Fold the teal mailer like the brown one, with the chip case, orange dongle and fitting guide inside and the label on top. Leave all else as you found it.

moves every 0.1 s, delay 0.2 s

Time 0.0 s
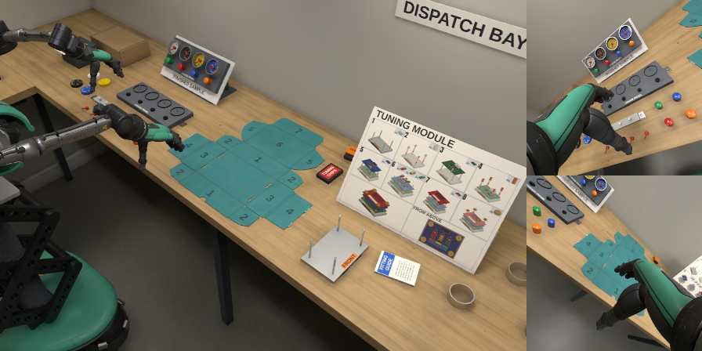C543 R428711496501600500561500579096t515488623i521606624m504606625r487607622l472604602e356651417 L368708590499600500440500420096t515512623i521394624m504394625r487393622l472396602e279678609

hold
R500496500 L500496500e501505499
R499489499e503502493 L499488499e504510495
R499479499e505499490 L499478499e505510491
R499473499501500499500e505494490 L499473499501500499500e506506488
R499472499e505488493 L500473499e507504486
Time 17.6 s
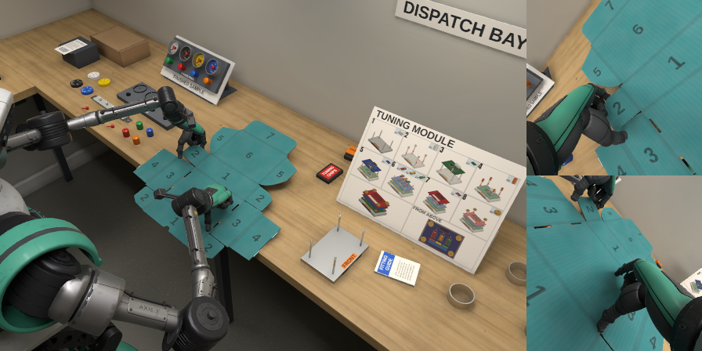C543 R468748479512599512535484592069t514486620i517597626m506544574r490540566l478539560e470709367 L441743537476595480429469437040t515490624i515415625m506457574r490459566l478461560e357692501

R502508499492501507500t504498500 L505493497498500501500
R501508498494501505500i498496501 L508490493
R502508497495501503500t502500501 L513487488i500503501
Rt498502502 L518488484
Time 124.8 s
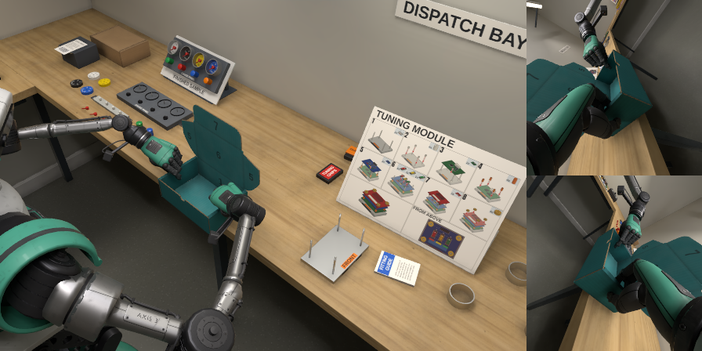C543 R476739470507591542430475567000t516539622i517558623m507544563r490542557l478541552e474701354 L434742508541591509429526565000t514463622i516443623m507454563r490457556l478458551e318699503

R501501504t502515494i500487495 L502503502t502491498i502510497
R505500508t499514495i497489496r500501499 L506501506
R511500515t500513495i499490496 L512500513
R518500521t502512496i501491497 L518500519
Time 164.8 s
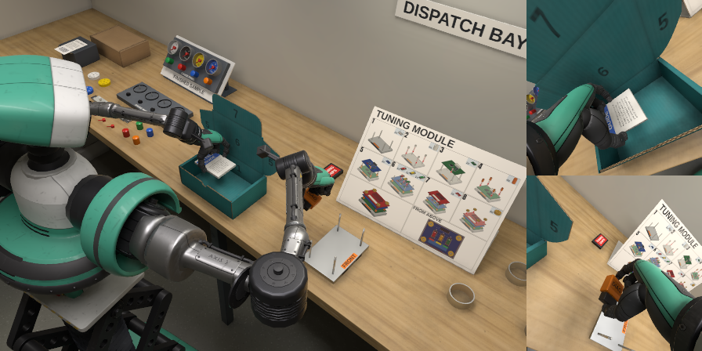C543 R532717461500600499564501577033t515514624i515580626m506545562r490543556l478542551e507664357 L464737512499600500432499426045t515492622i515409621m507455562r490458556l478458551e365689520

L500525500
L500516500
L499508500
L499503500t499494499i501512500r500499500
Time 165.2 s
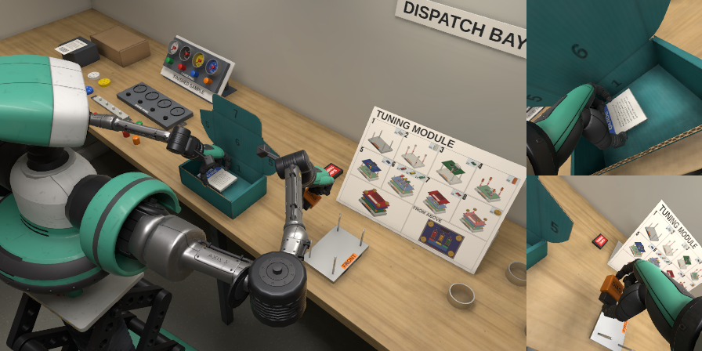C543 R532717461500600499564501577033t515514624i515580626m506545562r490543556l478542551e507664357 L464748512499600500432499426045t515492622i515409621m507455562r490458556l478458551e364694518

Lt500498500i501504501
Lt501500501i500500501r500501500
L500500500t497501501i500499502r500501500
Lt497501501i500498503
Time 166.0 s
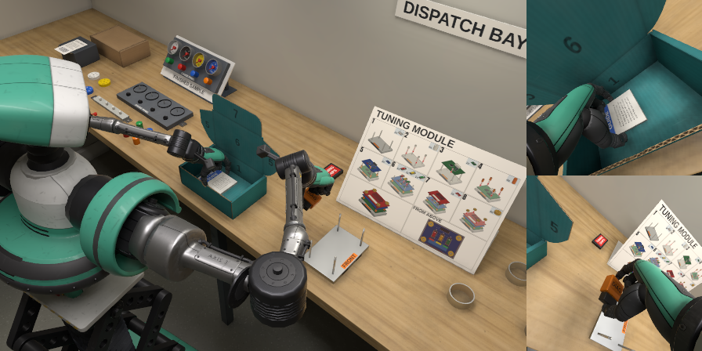C543 R532717461500600499564501577033t515514624i515580626m506545562r490543556l478542551e507664357 L464749512499600500432499426049t514494624i515404624m507455562r490458556l478458551e364694518

Rt499512499 Lt503515498m500501507r500501507l501502504
L500500500t502509498i500501501m500500506l501501505
Lt500502499i500502500m500499505r500500506l501501505
Lt499494502i500503501r500500503
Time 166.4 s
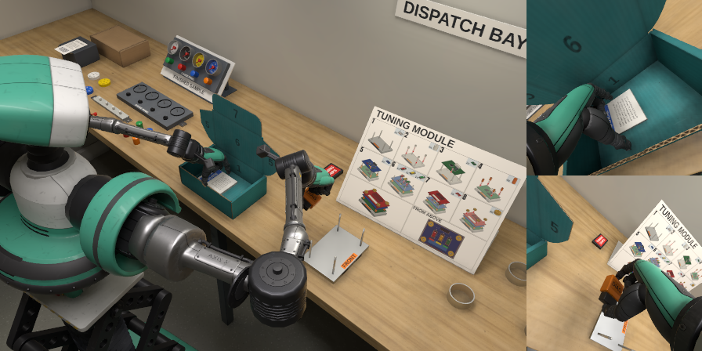C543 R532717461500600499564501577033t514514624i515580626m506545562r490543556l478542551e507664357 L464749512499600499432499426067t516510624i515399625m507457570r490460562l478460555e364694518

L500498500t499486503i500508502m500500499r500500499l500499500
L500494500t499495501i500501500m500500501r500500501l500500501
L500486500e501491503
L500475500m500500501r500500501e501486504
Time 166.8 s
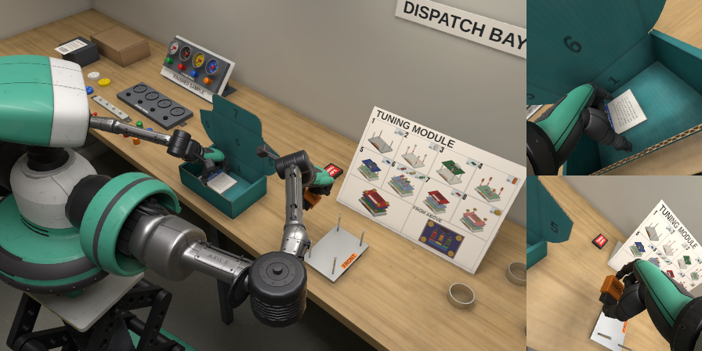C543 R532717461500600499564501577033t514514624i515580626m506545562r490543556l478542551e507664357 L464749512499600500432499426059t515504625i515403626m507456573r490460565l479461558e364694518

Rt502512499 L500463500e501483505
R499500500 L497455500e499482506
R495500501 L485456501e488482508
R489500505500499500500 L470461504
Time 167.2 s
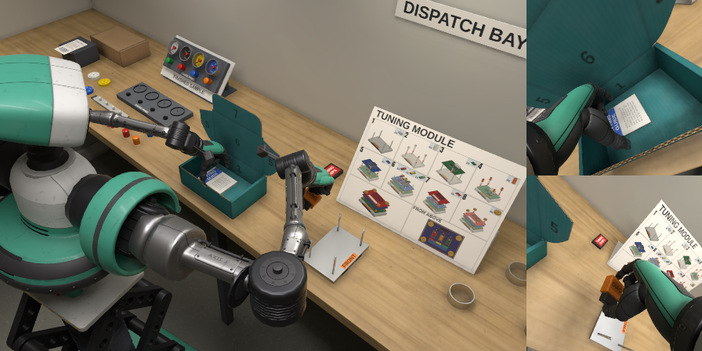C543 R532717461500600499564501577033t514514624i515580626m506545562r490543556l478542551e507664357 L464738512500600500432499426061t515505625i515401625m507456574r490460566l479461560e364688520

R471501512500497500500 L454470510
R453503520500495500500 L444478516500501500500
R441504524500493499500 L442486527500502501500
R438504526500493499500 L444491537499503501500e434487493
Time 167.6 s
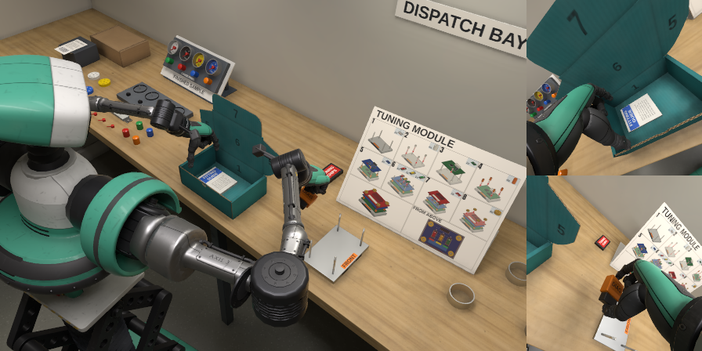C543 R524717464500600499562501579033t515514624i515580626m506545562r490543556l478542551e509668360 L451723515500600500432500426061t515505625i515401625m507456574r490460566l479461560e349683523

R437504527500493500500 L446494543499503501500e435487487
R438504527500493500500 L447494544500503500500e439486482
R441505529500493500500 L449495541500503500500
R448507532499494498500 L454495537500503500500
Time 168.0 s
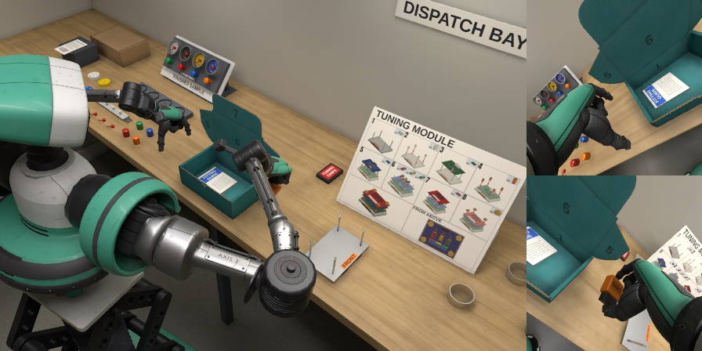C543 R500719475500600500554500584033t515514624i515580626m506545562r490543556l478542551e513683376 L429719530499600499430499429062t515505625i515401625m507456574r490460566l479461560e323678519

R466512539497496495500e492531563 L468497526
R485518544496498492500e489522560 L483498514
R497528534494499488500e488516547 L495499505
R500537518492500485500e488514533
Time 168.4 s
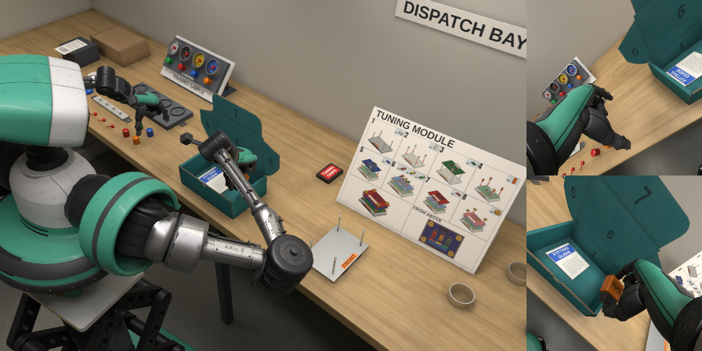C543 R482723489505600497548500588033t515514624i515580626m506545562r490543556l478542551e511696400 L413718542500600499427499431062t515505625i515401625m507456574r490460566l479461560e310675513

R500540505493500485500
R499539501494500488500
R499534499497500493500
R500527500
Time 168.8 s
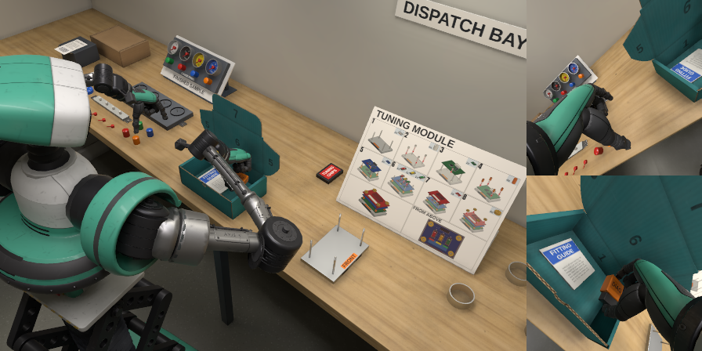C543 R483739496525596486548500588033t515514624i515580626m506545562r490543556l478542551e506702410 L412718543500600499427499431062t515505625i515401625m507456574r490460566l479461560e310675513

R501518500
R500511500t501509499i501491499
Rt500503500i500497500
Rt500499500i500501500
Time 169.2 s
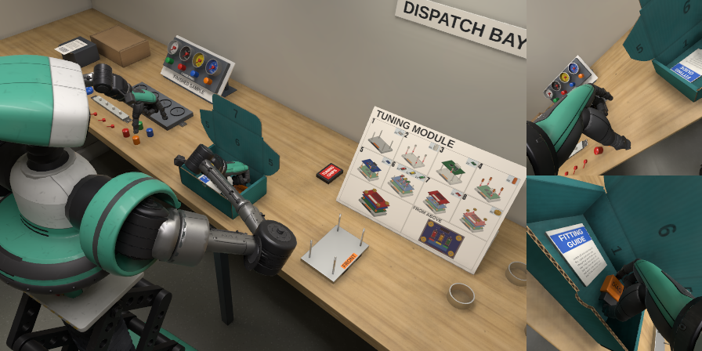C543 R483747496528595485548500588034t515514624i515580626m506545562r490543556l478542551e505704410 L412718543500600499427499431061t515505625i515401625m507456574r490460566l479461560e310675513

Rt500499500
Rt500498500i500502500
Rt500498500i500503500
Rt500494500i500506500m500499502r500499501l500499501
Rt500493500i500510500m500499505r500500503 L500500500
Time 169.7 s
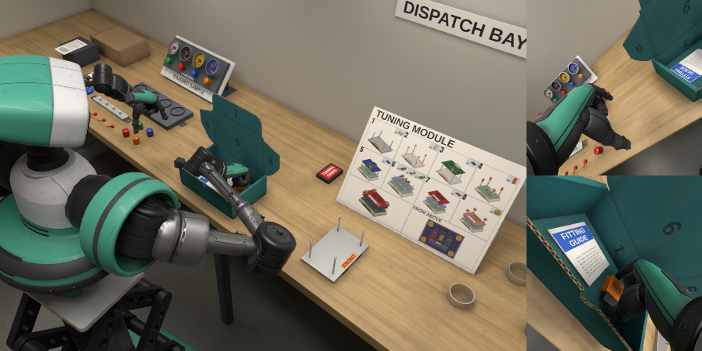C543 R483747496528595485548499588038t515511624i515582625m506545562r490543556l478542551e505705409 L412718543500600499427499431061t515505625i515401625m507456574r490460566l479461560e310675513

Ri501509500m500499506r500499504l501498505
Ri501507500m500500506r501497505l501499503
Rm500500506r500498506l501499506
Rm500500505r500500504
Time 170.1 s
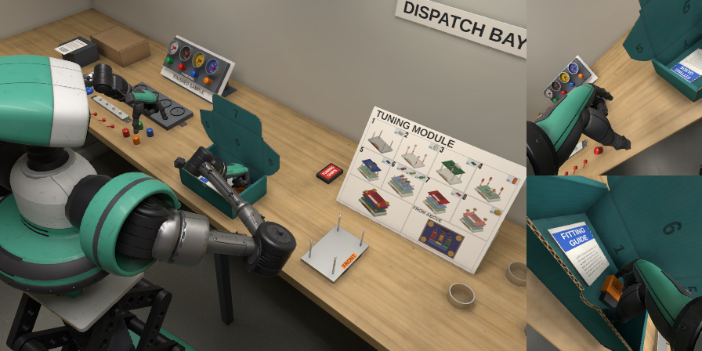C543 R483747496528595485548500588048t515505625i515591626m506544568r490541560l478540555e505705409 L412718543500600499427499431061t515505625i515401625m507456574r490460566l479461560e310675513

Ri500500499m500499504r500501503l500499504
Rt500501500i500499499r500500502l500500502
R500499500i500498500m500500501
R500494500i500497500
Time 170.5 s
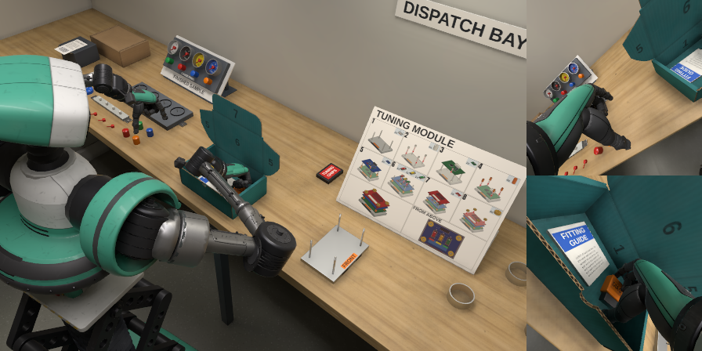C543 R483747496528595485548500588048t515504624i515592625m506543574r490541565l478539559e505705409 L412718543500600499427499431061t515505625i515401625m507456574r490460566l479461560e310675513

R500487500
R500476499501500502500i500498500
R501467499503500505500
R503458495506500511500e512483485
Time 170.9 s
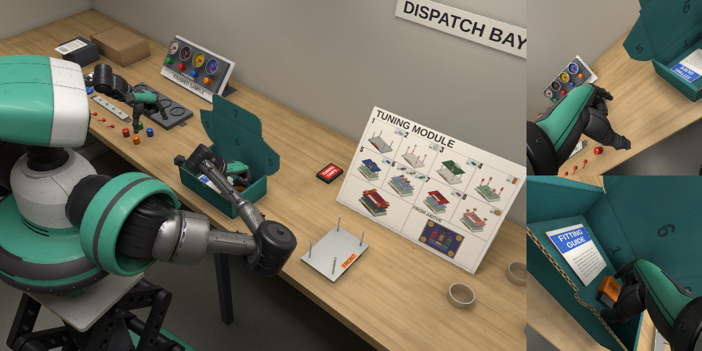C543 R483743496527595486548500588047t515505624i515589625m506544574r490540566l478539559e505703410 L412718543500600499427499431061t515505625i515401625m507456574r490460566l479461560e310675513

R505454489508500516500
R510458472508500516500
R515468456506501513500t500497500i499502500
R528478454504503508500t500492500i499508500
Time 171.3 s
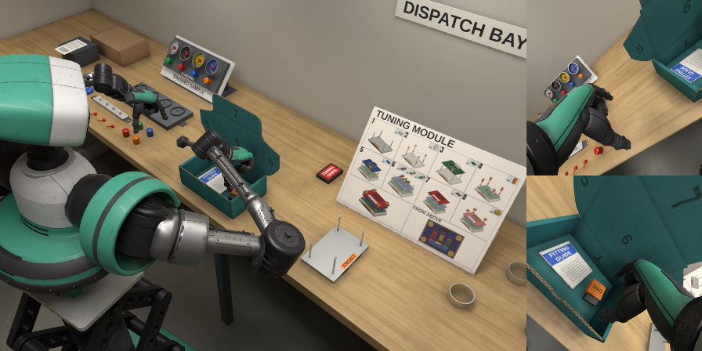C543 R484726492509599495548499588046t515505624i515589625m506544574r490540566l478539559e510696399 L412718543500600499427499431061t515505625i515401625m507456574r490460566l479461560e310675513

R542484463503506505500t500487500i500510501
R555490475501509503500t500487499i500510500
R561492482500511501500i501507499
R553494488499509500500
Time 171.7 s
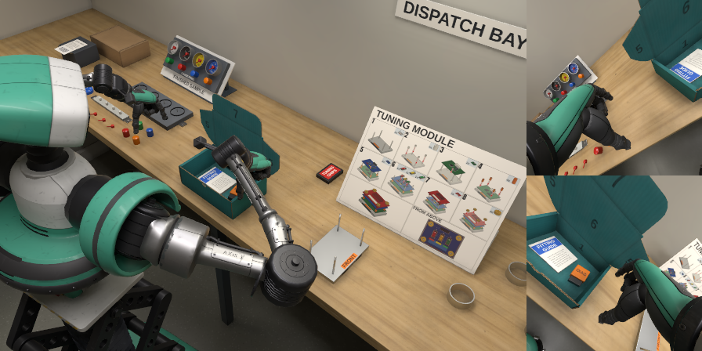C543 R499719476501600500554499584064t515492624i515600625m506544574r490540566l478539559e513682375 L412718543500600499427499431062t515505625i515401625m507456574r490460566l479461560e310675513

R539495491500507500500
R521498495
hold
hold
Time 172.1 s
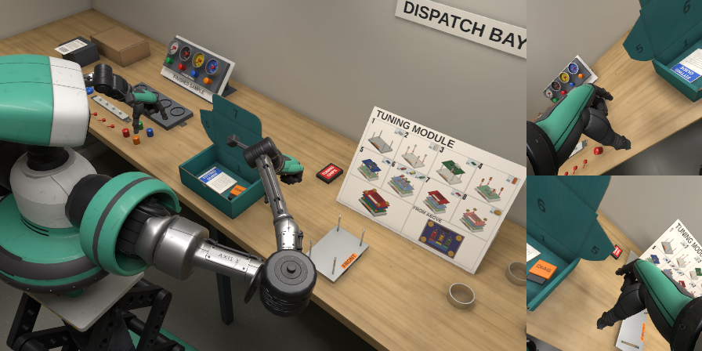C543 R515717472500600500563500578068t515489623i515601625m506544574r490540566l478539559e512676368 L412718543500600499427499431061t515505625i515401625m507456574r490460566l479461560e310675513

hold
hold
hold
L500499500
hold
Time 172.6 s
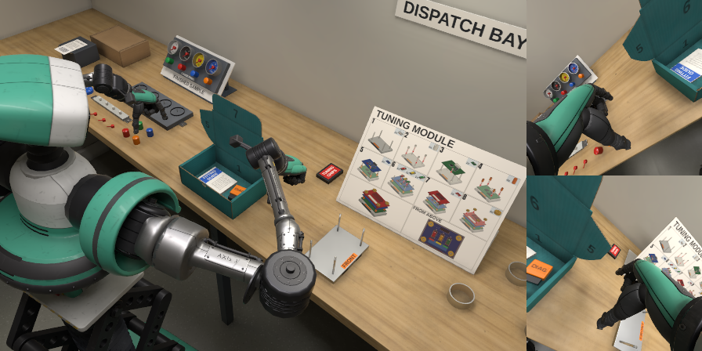C543 R515717472500600500563500578068t515489623i515601625m506544574r490540566l478539559e512676367 L412718543500600499427499431062t515505625i515401625m507456574r490460566l479461560e310675513

R500499500
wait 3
R509501510500501500500
R519502522500502500500
R532503537500503500500e506525539
R540504548500503499500
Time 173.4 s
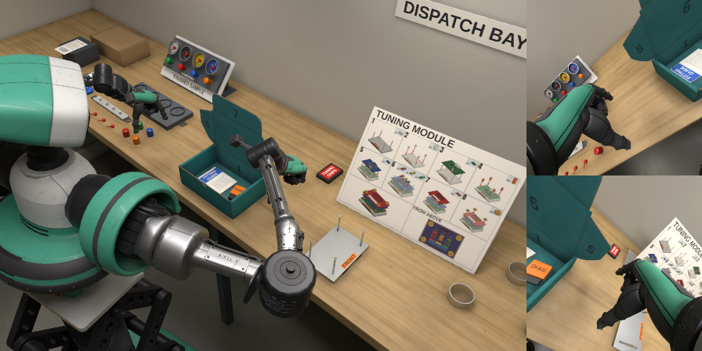C543 R519717476500600500564500577068t515489623i515601625m506544574r490540566l478539559e513679372 L412717543500600499427499431062t515505625i515401625m507456574r490460566l479461560e310675513

R545504553500504499500 L500500501
R546504554500504499500
R546504553501504499500
R544506552501504499500
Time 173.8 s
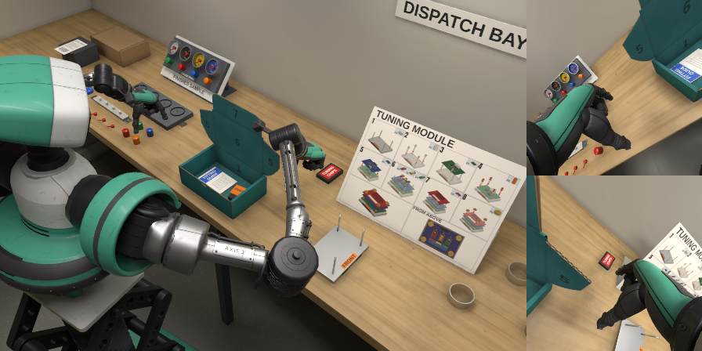C543 R534719493500600499567501574068t515489623i515601625m506544574r490540566l478539559e514689394 L412718543500600499427499431061t515505625i515401625m507456574r490460566l479461560e310675513

R538518549
R531531545501502499500
R522542536
R515544526
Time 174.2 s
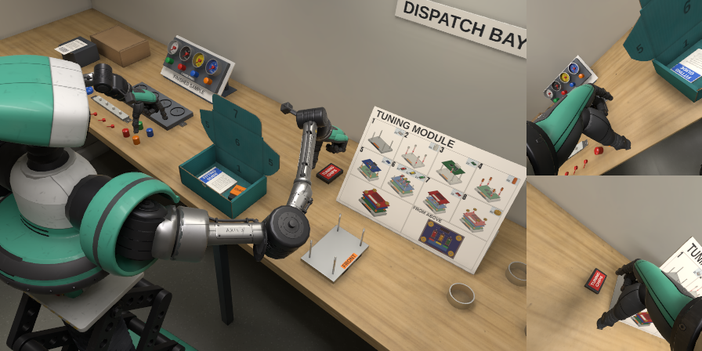C543 R550724513499600499570501572068t515489623i515601625m506544574r490540566l478539559e509690417 L412718543500600499427499431062t515505625i515401625m507456574r490460566l479461560e310675513

R508536513
R503524504
R501512500
hold
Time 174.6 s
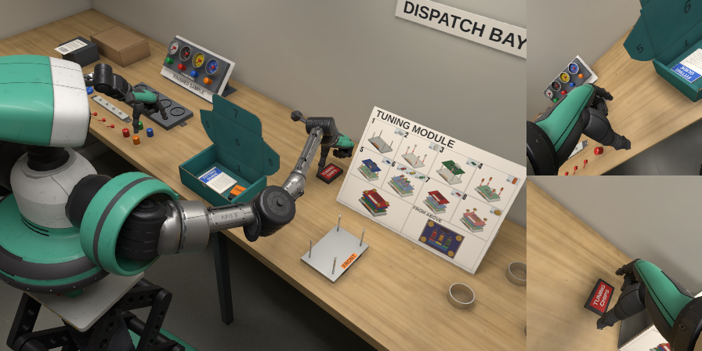C543 R555739522500600499570501572068t515489623i515601625m506544574r490540566l478539559e503693426 L412718544500600499427499431061t515505625i515401625m507456574r490460566l479461560e310675513

hold
hold
R499505498e502499497
R499509497
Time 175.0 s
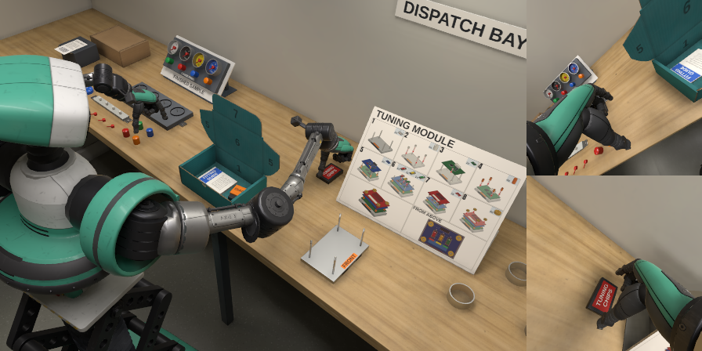C543 R555741522500600500570500571068t515489623i515601625m506544574r490540566l478539559e503693426 L412718543500600499427499431061t515505625i515401625m507456574r490460566l479461560e310675513

R499515497
R499517498
R499514499499500500500
R500508500t500505501i499498500
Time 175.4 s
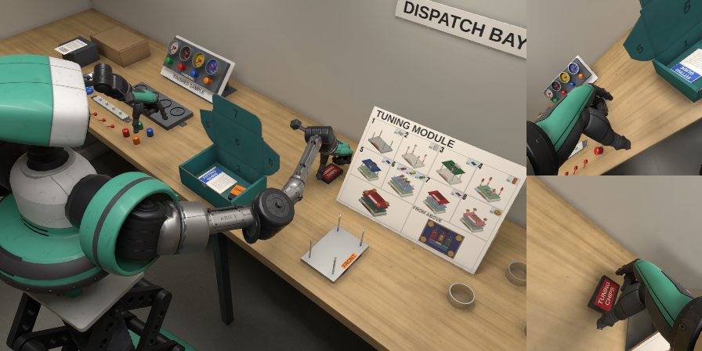C543 R555746521500600500570500571068t515489623i515601625m506544574r490540566l478539559e503695425 L412718543500600499427499431062t515505625i515401625m507456574r490460566l479461560e310675513

Rt500511501i499493500
Rt501514501i500490500
Rt500512500
Rt500510500i500490500
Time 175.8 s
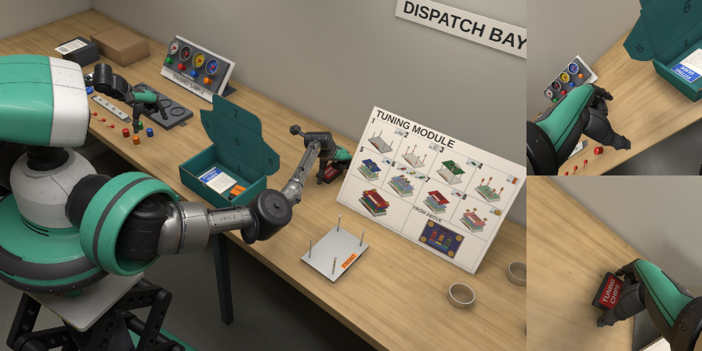C543 R555749521501600499570500571059t515496625i514597626m506544574r490540566l478539559e503695426 L412718543500600499427499431061t515505625i515401625m507456574r490460566l479461560e310675513

Rt500501500i500497500
Rt500505500i500493501m500500499r500500499l501500499
Rt501510500i501489501m500500497r500500497l501500497
Rt501512500i501488501
R500499500t500512500i501486500m500500497r500500497
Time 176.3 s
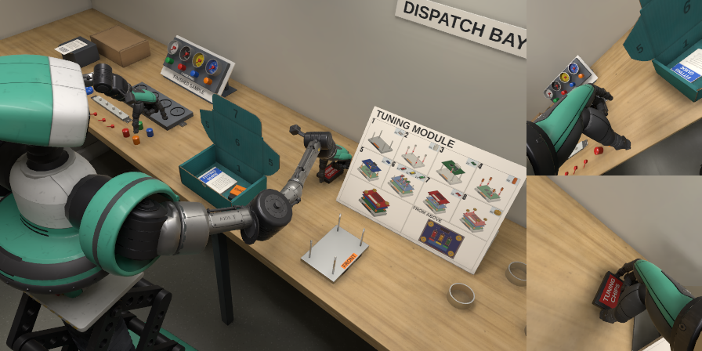C543 R555748521501600499570500571049t515504624i515592625m506544574r490540565l479539559e503695426 L412718543500600499427499431061t515505625i515401625m507456574r490460566l479461560e310675513

R499495500m500500497r500500497l501500498
R499484500m500500497l501500498
R500472499m500500497r500500497l500500498
R498462496m500500497r500500497l500500498
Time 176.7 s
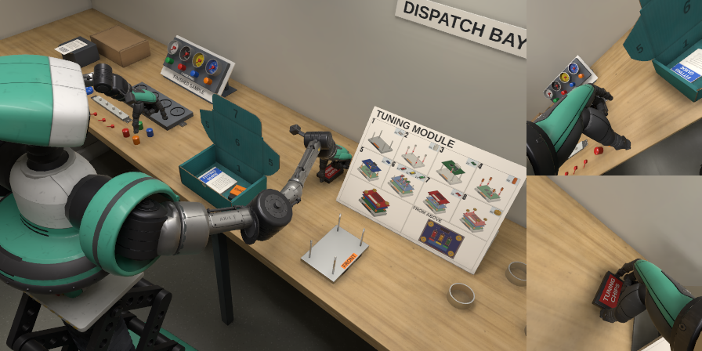C543 R555748521500600499570500571047t515505624i515590625m506544570r490540561l479539556e503695426 L412718543500600499427499431061t515505625i515401625m507456574r490460566l479461560e310675513

R493456491
R486452481t501512500m500500497r500501497l500501498
R478453471500498500500
R470464459500495500500m500500497l500501498e518495451
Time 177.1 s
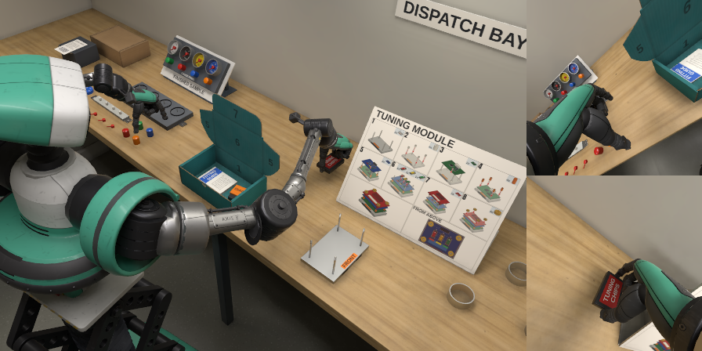C543 R553732519501600499570500571048t515504624i515590625m506544566r490540559l479539553e507691420 L412718543500600499427499431061t515505625i515401625m507456574r490460566l479461560e310675513

R464478451499492501500e516495443
R460489446499490501500m500501498r499501499l500501499e512494438
R458493445499489501500e507490437
R458494445499488501500e503482437
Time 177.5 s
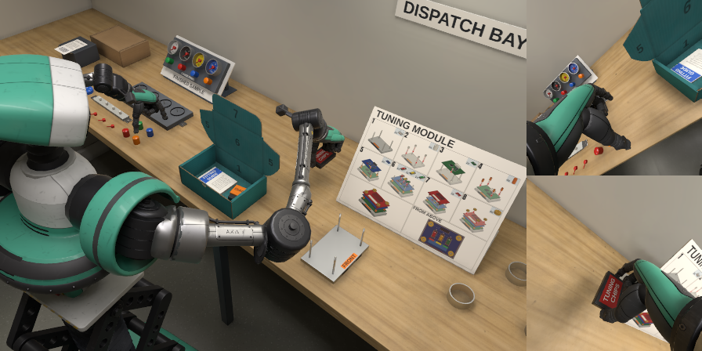C543 R541719502501600500565499576048t515504624i515590625m506544563r490541557l478541551e513689398 L412718543500600499427499431061t515505625i515401625m507456574r490460566l479461560e310675513

R459495447499489502500r500502499e499474439
R465497455499491502500
R474497467499493502500
R486499482
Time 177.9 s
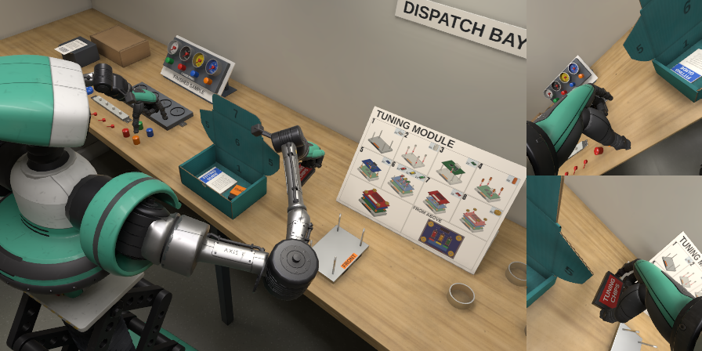C543 R524717482502600500553499585048t515504624i515590625m506545562r490543556l478541551e513680374 L412718543500600499427499431061t515505625i515401625m507456574r490460566l479461560e310675513

R495500494499498501500
hold
hold
hold
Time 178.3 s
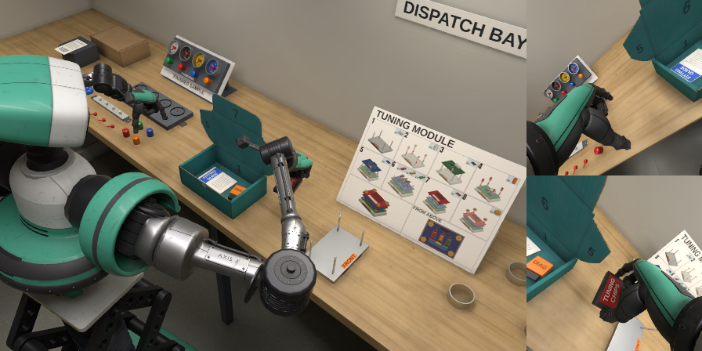C543 R519717475501600499549500587048t515504624i515590625m506545562r490543555l478541551e512677369 L412718543500600499427499431062t515505625i515401625m507456574r490460566l479461560e310675513

hold
R487500498500502500500
R472501498500504500500
R453503500500505500500
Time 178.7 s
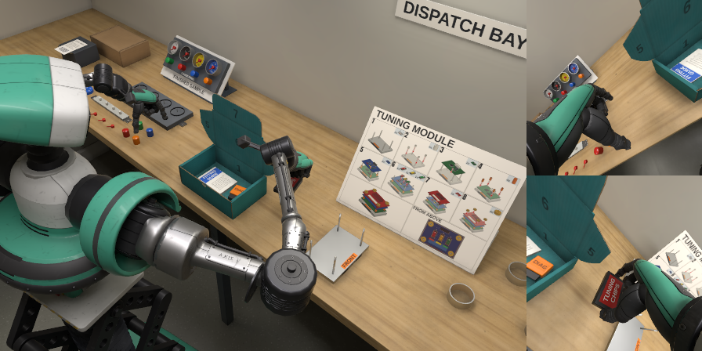C543 R519717475500600499549501587048t515504624i515590625m506545562r490543555l478541551e512677369 L412718543500600499427499431062t515505625i515401625m507456574r490460566l479461560e310675513

R441503505500504500500
R437504516500498500500
R440505528500492500500
R443507536500488500500e496534559
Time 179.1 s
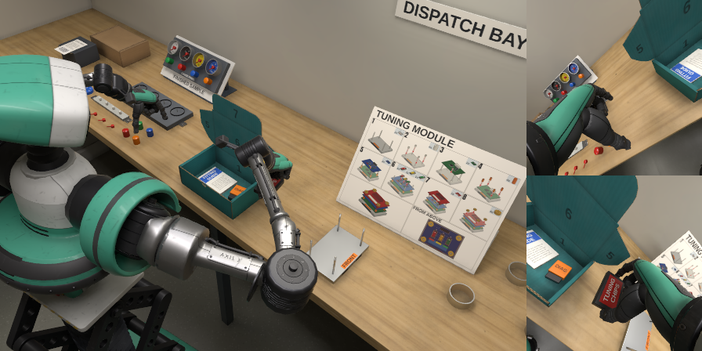C543 R497718478501600500553500585048t515504624i515590625m506545562r490543555l478541551e513684377 L412717543500600499427499431062t515505625i515401625m507456574r490460566l479461560e310675513

R446507540500488500500e491528561
R454507546500492500500
R463509552500496500500
R474516547
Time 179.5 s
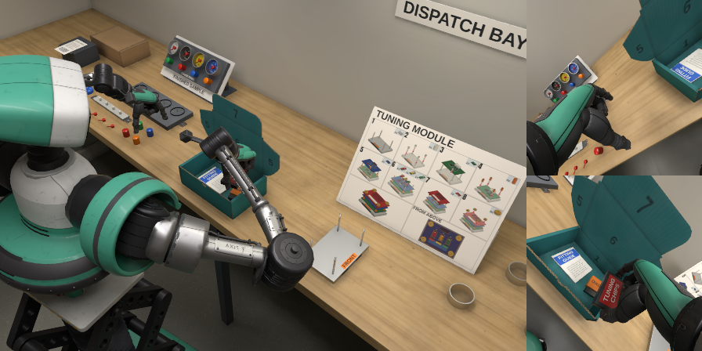C543 R477721491501600499541500591048t515504624i515590625m506545562r490543555l478541551e510697402 L412718543499600499427499431061t515505625i515401625m507456574r490460566l479461560e310675513

R484523537501499500500
R493532521
R499538508
R502539500
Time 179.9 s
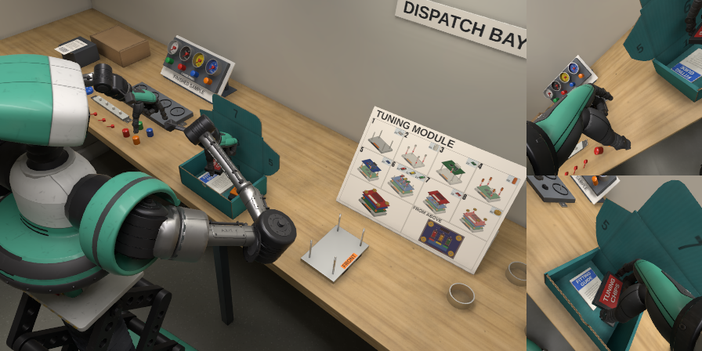C543 R468728509501600499538500592048t515504624i515590625m506545562r490543555l478541551e503703417 L412718544500600499427499431062t515505625i515401625m507456574r490460566l479461560e310675513

R502535499e499509490
R500526499
R501516500
R501508500
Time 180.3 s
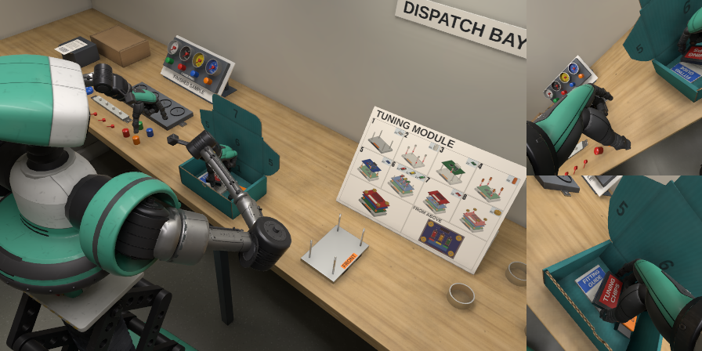C543 R468743510501600500538500592048t515504624i515590625m506545562r490543555l478541551e502707414 L412718543500600499427499431062t515505625i515401625m507456574r490460566l479461560e310675513

R500504499t500509500i500491500
Rt500503500i500497500
Rt500499500i500501500
Rt500499500i500501500
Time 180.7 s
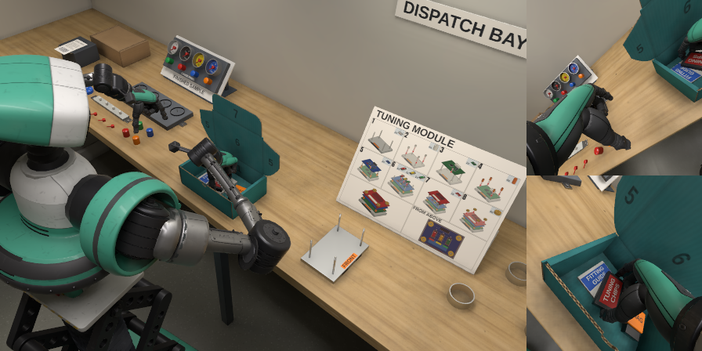C543 R468746510501600500538500592048t515504624i515591625m506545562r490543555l478541551e502707413 L412718543500600499427499431061t515505625i515401625m507456574r490460566l479461560e310675513

Rt500498500i500502500
Rt500498500i500502500
Rt500494500i500505500m500499502r500499501l500499501
Rt500491500i500508500m500499506r500499502l501498503
Rm500499509r500498506l501498505
Rm500499507r500499504
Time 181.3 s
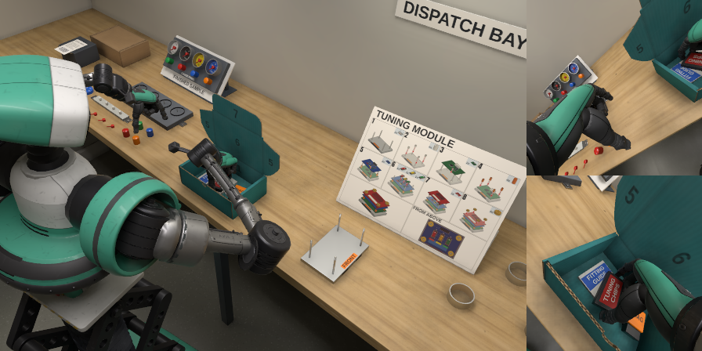C543 R468746510501600500538500592056t515499624i515596625m506544563r490543556l478541551e502707413 L412718543500600499427499431061t515505625i515401625m507456574r490460566l479461560e310675513

Ri501500500m500500506r500498507
Rr500499505l500500502
R500499500
R500497500m500500501r500500502l500500502
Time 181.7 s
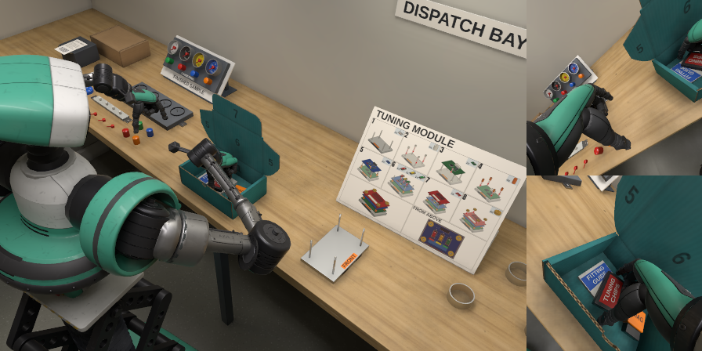C543 R468746510501600500538500592064t515493624i515601625m506543572r490540563l479539556e502707413 L412718543500600499427499431061t515505625i515401625m507456574r490460566l479461560e310675513

R500493500
R500483500l500500502
R500472500
R502461498
